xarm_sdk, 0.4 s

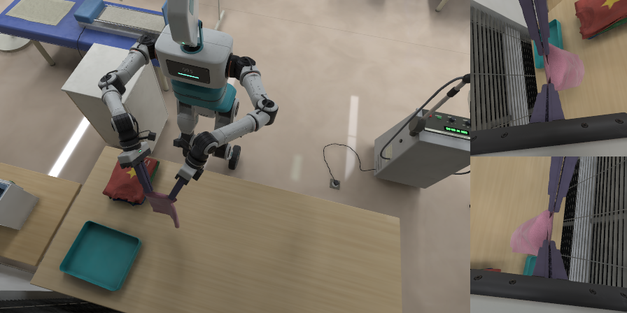R 706 45 1143, 55 40 -73, 79 1 61, 3. L 705 141 1143, 58 -37 -73, -79 -2 -61, 2. Base. Camera 960 430 2100, -44 -10 -89, -27 96 2
right.set_servo_cartesian([706.0, 44.9, 1142.8, 140.2, -18.1, 105.5])
right.set_gripper_position(17)
left.set_servo_cartesian([704.9, 141.3, 1142.9, -140.0, -17.3, -102.9])
left.set_gripper_position(13)
base.move(0.0, 0.0, 0.0)

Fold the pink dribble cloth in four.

right.set_servo_cartesian([734.9, 52.8, 1111.6, 135.9, -17.2, 107.3])
right.set_gripper_position(0)
left.set_servo_cartesian([733.0, 149.0, 1111.0, -136.0, -16.3, -103.7])
left.set_gripper_position(0)
